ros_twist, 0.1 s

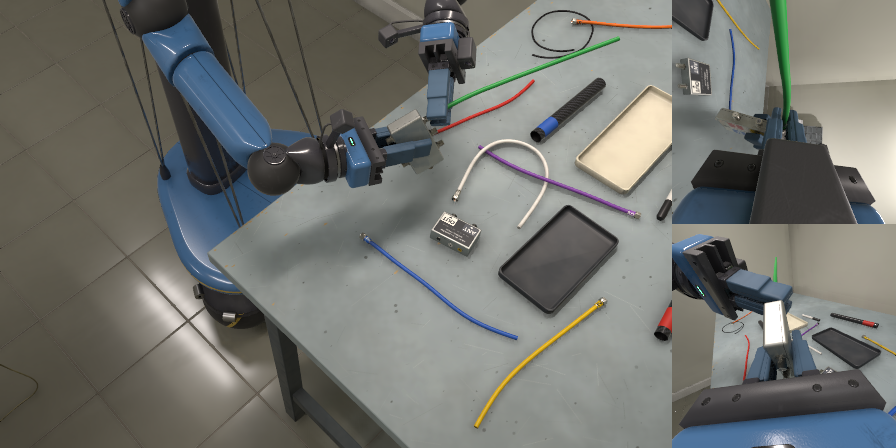R 558 -124 173, 56 82 -8, 83 -56 4, 24. L 574 -103 222, 49 -82 -29, -15 -41 90, 10. Base. Camera 876 -720 932, -35 44 -83, 79 61 -1

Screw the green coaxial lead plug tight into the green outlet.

right_twist: {linear: {x: 0.000, y: 0.000, z: 0.000}, angular: {x: 0.00, y: 0.00, z: 0.00}}
right_gripper: {position: 0.001}
left_twist: {linear: {x: 0.003, y: -0.006, z: 0.002}, angular: {x: -0.53, y: -0.73, z: -0.46}}
left_gripper: {position: 0.000}
cmd_vel: {linear: {x: 0.000, y: 0.000}, angular: {z: 0.00}}
